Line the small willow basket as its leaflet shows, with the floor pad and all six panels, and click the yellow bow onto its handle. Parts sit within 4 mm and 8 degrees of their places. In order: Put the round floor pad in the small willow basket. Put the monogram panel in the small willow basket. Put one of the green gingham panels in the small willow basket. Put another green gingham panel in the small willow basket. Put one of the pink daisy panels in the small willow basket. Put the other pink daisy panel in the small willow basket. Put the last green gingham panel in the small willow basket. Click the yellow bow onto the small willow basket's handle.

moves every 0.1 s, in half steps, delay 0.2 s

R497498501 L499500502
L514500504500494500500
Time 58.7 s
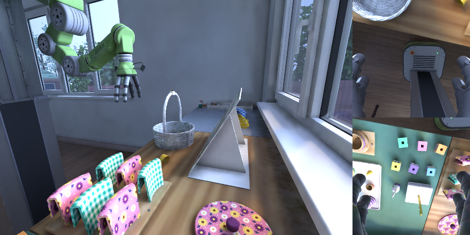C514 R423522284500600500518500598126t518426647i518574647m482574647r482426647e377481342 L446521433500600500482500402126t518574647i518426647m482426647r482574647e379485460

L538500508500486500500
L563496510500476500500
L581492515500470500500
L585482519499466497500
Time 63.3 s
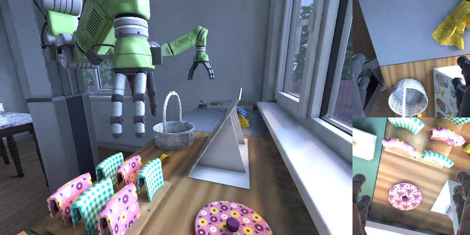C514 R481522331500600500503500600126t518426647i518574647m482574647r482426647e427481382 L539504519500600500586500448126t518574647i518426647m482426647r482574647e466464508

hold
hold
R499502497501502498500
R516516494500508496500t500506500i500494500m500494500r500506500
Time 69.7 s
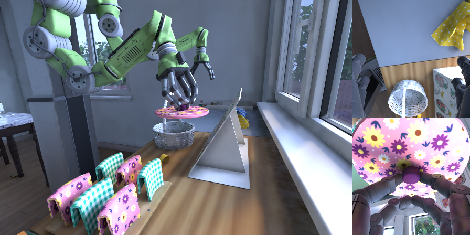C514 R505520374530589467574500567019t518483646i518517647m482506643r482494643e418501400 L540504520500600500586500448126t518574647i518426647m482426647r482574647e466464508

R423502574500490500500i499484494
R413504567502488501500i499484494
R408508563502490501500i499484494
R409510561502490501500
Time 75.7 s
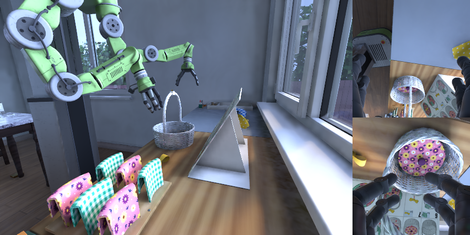C514 R473532440538592497509500600038t518473647i518527646m482526646r482473646e400505391 L519514551495597474598500479126t518574647i518426647m482426647r482574647e457465527

R536440420497468507500
R557456422497468507500
R575472428495468507500
R587490433495468507500
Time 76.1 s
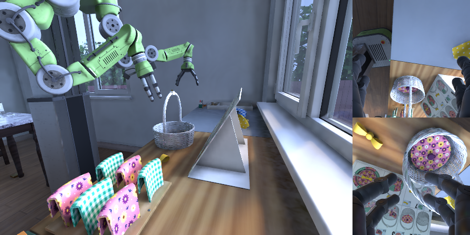C514 R480519424533594505484501599038t518473647i518527646m482526646r482473646e398499396 L519513550495597474598500479126t518574647i518426647m482426647r482574647e457465527

R594506438496468505500
R593520440496468505500
R588530437494468504500
R575536428494466504500
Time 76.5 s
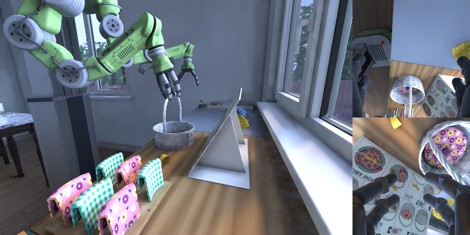C514 R499520411526596509461501592038t518473647i518527646m482526646r482473646e415496400 L519514551495597475598500479126t518574647i518426647m482426647r482574647e457465527

R556538420495464502500
R535536408495464502500
R513534399494466504500
R494530393492466503500
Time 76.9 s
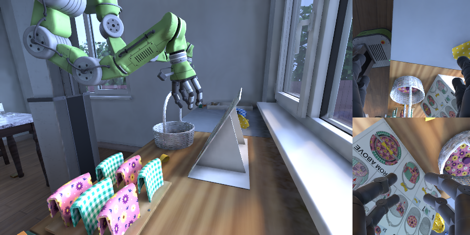C514 R512528395519597512438502579038t518473647i518527646m482526646r482473646e428494397 L519514551495597475598500479126t518574647i518426647m482426647r482574647e457465527

R481528392493468501500
R474526393493468501500
R470524393492468503500
R466522396490470502500
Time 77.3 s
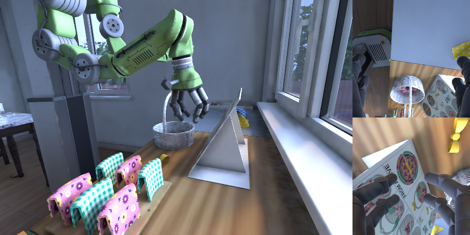C514 R509534372514598512421504561038t518473647i518527646m482526646r482473646e431492391 L519514550495597474598500479126t518574647i518426647m482426647r482574647e457465527

R468522402490472502500
R472518414493474501500
R476516433495480502500
R484510456496486500500
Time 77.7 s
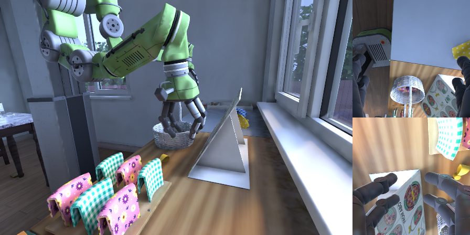C514 R503539352510599510410505543038t518473647i518527646m482526646r482473646e432491385 L519514550495597475598500479126t518574647i518426647m482426647r482574647e457465527

R493504482
R497500497
hold
hold
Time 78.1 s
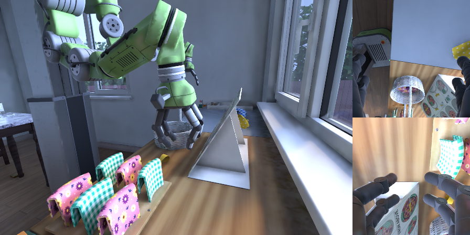C514 R501540346509599509407505537038t518473647i518527646m482526646r482473646e432490383 L519514550495597475598500479126t518574647i518426647m482426647r482574647e457465527

hold
hold
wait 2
B500502497
B498508487
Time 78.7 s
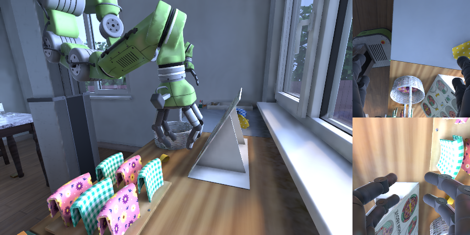C514 R501540346509599509407505537038t518473647i518527646m482526646r482473646e432490384 L519514550495597475598500479126t518574647i518426647m482426647r482574647e457465527

B496517472
L497498503 B495526457
B494533445
B493539436
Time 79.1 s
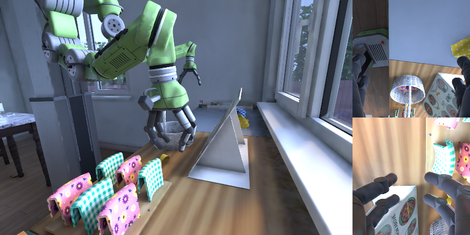C514 R492541344510599509410505544038t518473647i518527646m482526646r482473646e426490387 L525513546493597475596500472126t518574647i518426647m482426647r482574647e462465528

B493543429
B493544426
B493543427
B493541431
